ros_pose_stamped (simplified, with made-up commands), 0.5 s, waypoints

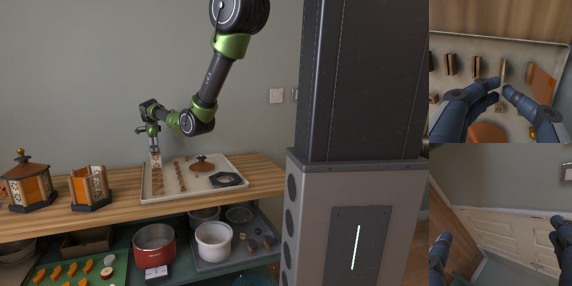R 476 -258 247, 84 -8 -54, 53 -5 84, 126, tips 0 -75 146, 12 74 147, -12 74 147. L 533 609 114, -7 -2 -100, 96 26 -7, 0, tips 0 10 146, 12 -7 148, -12 -8 147. Base. Camera -594 288 487, 96 1 -29, 0 -100 -3
right_pose: {position: {x: 0.4760, y: -0.2581, z: 0.2470}, orientation: {x: 0.649, y: 0.588, z: 0.324, w: 0.357}}
right_gripper: {position: 0.1261}
right_thumb: {thumb_x: 0.0000, thumb_y: -0.0749, thumb_z: 0.1456}
right_index: {index_x: 0.0115, index_y: 0.0737, index_z: 0.1467}
right_middle: {middle_x: -0.0115, middle_y: 0.0737, middle_z: 0.1467}
left_pose: {position: {x: 0.5328, y: 0.6089, z: 0.1144}, orientation: {x: -0.608, y: -0.793, z: 0.029, w: 0.022}}
left_gripper: {position: 0.0000}
left_thumb: {thumb_x: 0.0000, thumb_y: 0.0097, thumb_z: 0.1463}
left_index: {index_x: 0.0115, index_y: -0.0072, index_z: 0.1476}
left_middle: {middle_x: -0.0115, middle_y: -0.0076, middle_z: 0.1475}
base: {forward: 0.0000, left: 0.0000, turn_left: 0.000}

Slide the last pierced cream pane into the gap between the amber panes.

right_pose: {position: {x: 0.4760, y: -0.2582, z: 0.2470}, orientation: {x: 0.649, y: 0.588, z: 0.324, w: 0.357}}
right_index: {index_x: 0.0115, index_y: 0.0736, index_z: 0.1467}
right_middle: {middle_x: -0.0115, middle_y: 0.0736, middle_z: 0.1467}
left_pose: {position: {x: 0.5330, y: 0.6086, z: 0.1465}, orientation: {x: -0.611, y: -0.791, z: 0.030, w: 0.024}}
left_thumb: {thumb_x: 0.0000, thumb_y: 0.0007, thumb_z: 0.1413}
left_index: {index_x: 0.0115, index_y: -0.0002, index_z: 0.1443}
left_middle: {middle_x: -0.0115, middle_y: -0.0016, middle_z: 0.1435}
base: {forward: 0.0000, left: -0.0006, turn_left: 0.000}
